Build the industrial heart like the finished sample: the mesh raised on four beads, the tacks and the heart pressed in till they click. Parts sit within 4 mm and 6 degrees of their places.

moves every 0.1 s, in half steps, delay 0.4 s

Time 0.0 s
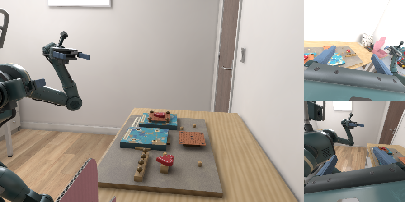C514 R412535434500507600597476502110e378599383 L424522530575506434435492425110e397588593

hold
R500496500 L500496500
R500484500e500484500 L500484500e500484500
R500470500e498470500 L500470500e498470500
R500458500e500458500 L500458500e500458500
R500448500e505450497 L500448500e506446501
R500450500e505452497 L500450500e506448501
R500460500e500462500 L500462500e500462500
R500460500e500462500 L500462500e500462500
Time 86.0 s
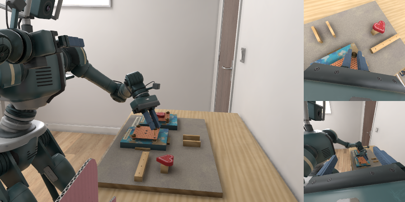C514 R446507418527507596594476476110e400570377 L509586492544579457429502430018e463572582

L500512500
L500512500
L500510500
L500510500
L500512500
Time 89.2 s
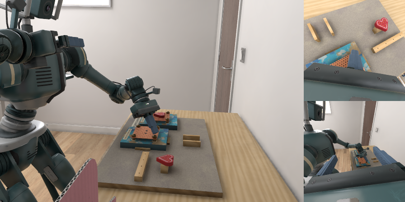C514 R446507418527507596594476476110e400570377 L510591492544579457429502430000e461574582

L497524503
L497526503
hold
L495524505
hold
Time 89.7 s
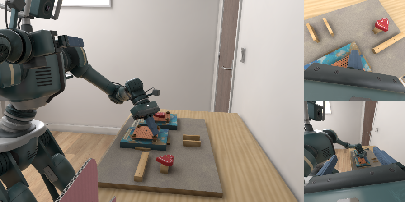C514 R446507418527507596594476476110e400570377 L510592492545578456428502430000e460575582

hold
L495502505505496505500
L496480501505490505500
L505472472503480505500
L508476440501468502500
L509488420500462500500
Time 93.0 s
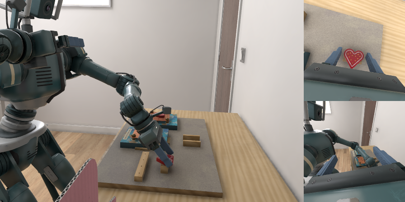C514 R446507418527507596594476476110e400570377 L522596448560580494489500401073e478552526

hold
hold
L500478500
L500454502
L498434510
L492428523
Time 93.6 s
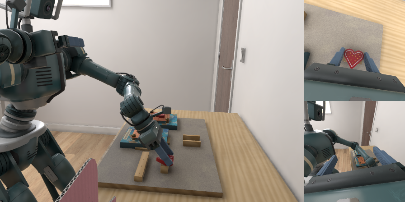C514 R446507418527507596594476476110e400570377 L522596448560580494489500401058e478552526

L485448554
L476478583
L473496594
L472500596
L472502596
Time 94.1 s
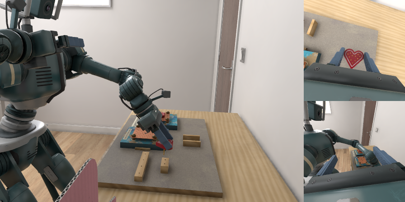C514 R446507417527507596594476476110e400570377 L520582452560579493489500401058e480546529

L472502598
L470504598
L470504598
L473504594
L474508588
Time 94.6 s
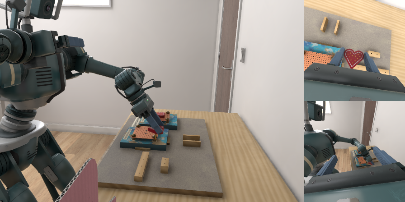C514 R446507418527507596594476476110e400570377 L513580478561579493489500401058e483548553

L478516571
L486522548
L494520525
L498516510
L498510501
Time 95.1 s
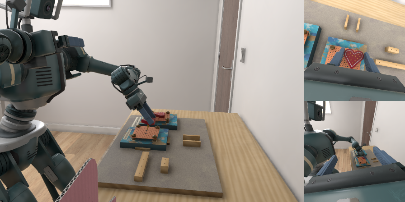C514 R446507418527507596594476476110e400570377 L506581503560579493489499401058e477548579

L500504500
L500500500500502500500
hold
hold
hold
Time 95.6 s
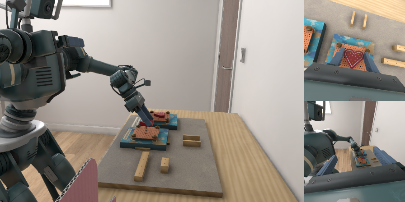C514 R446507418527507596594476476110e400570377 L504586508560580494490500401058e473550586

hold
L500502500
L500506500
L500510500
L500512500
L500512500
L500510500
L500510500
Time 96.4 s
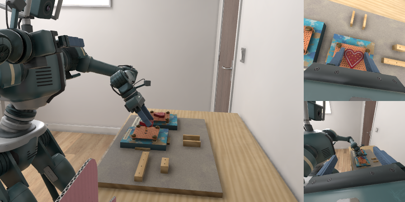C514 R446507418527507596594476476110e400570377 L504586508560580493489500401058e473550587

L500510500
L500510500
L500510500
L500510500
L500510500
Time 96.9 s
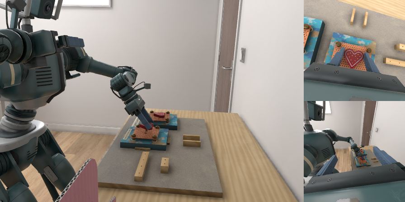C514 R446507418527507596594476476110e400570377 L504589508560580493489500401058e472551587

L500510500
L500512500
L500508500
L500502500
hold
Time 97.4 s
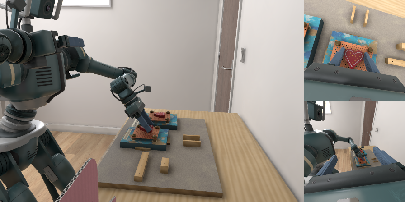C514 R446507418527507596594476476110e400570377 L504592508560580493489500401058e472552587

hold
L500500500500498500510
Le503496497
hold
hold
L500494502
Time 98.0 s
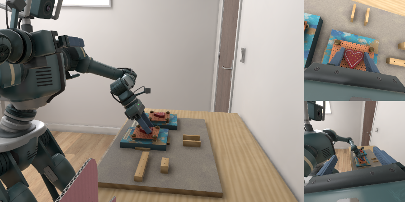C514 R446507418527507596594476476110e400570377 L504594508560580493489500401058e471553587

L500484502
L494480501
L484488500
L483494502
hold
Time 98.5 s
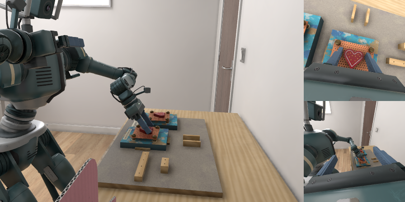C514 R446507418527507596594476476110e400570377 L504593508560580494489500401068e472553587

hold
L500502500500500500460
L500502500500500500460
L500500500500500500460
L500500500500500500463
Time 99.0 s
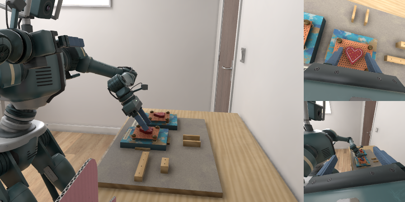C514 R446507418527507596594476476110e400570377 L501590509560580494490500401068e472552587

hold
hold
hold
hold
hold
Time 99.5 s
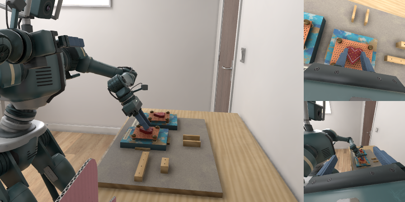C514 R446507418527507596594476476110e400570377 L502590509560580494490500401034e472552587

L500504500
L500510500
L500518500
L498522500
L498528500
L498532500
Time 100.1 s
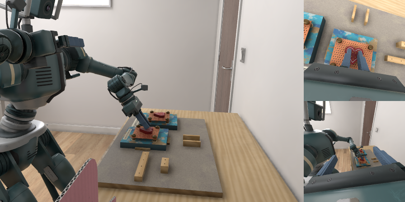C514 R446507418527507596594476476110e400570377 L502591508560580493489500401020e472552587

L500532500
hold
hold
L500510500
L500484500
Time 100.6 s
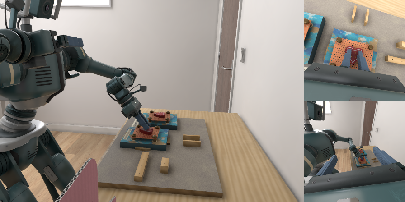C514 R446506418527507596594475476110e400570378 L501591509563578493490500401020e471553587

L501446504e511466505
L504412516500502500540
L509412539500500500540
L514422559500500500540
L518438577500500500540
L518448585500500500540
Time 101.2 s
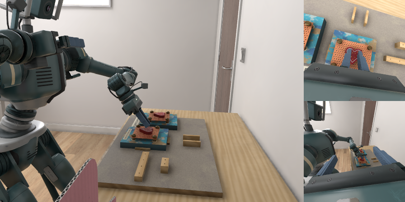C514 R447507418527507596594476476110e400570377 L502586509560579493490500401020e473550587

L520454585500500500537
L518460579
L514470561
L509480539
L506490518
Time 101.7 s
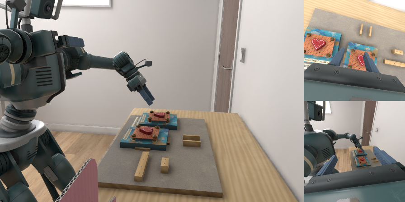C514 R446507418527507596594476476110e400570377 L505566526560579493489500401062e464538603

L503498505
hold
hold
hold
hold
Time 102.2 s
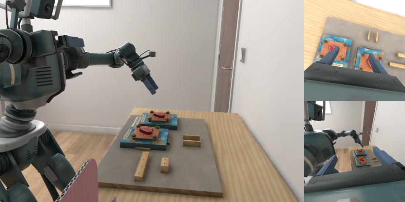C514 R446507418527507596594476476110e400570377 L509559540560579493489500401090e453532613

L500500500
hold
hold
hold
hold
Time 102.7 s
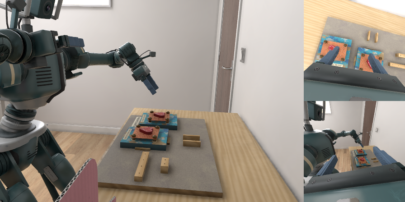C514 R446507418527507596594476476110e400570377 L509559540560579493489500401090e453532613

hold
hold
hold
hold
hold
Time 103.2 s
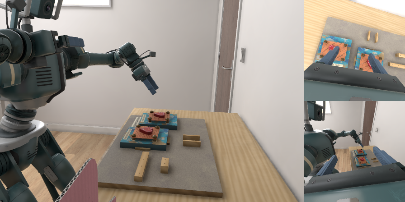C514 R446507418527507596594476476110e400570377 L509559540560579493489500401090e453532613

done
